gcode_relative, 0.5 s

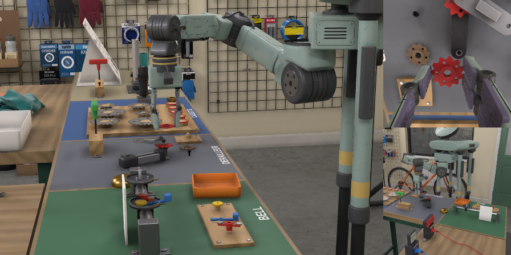R 597 49 78, -1 0 -100, 96 27 -1, 42. Base. Camera 309 1680 452, 13 -96 -23, -99 -13 -1

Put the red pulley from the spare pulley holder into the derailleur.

G91 G1 X9.2 Y20.0 Z-13.7 A0.0 B0.0 C0.0 S34.3
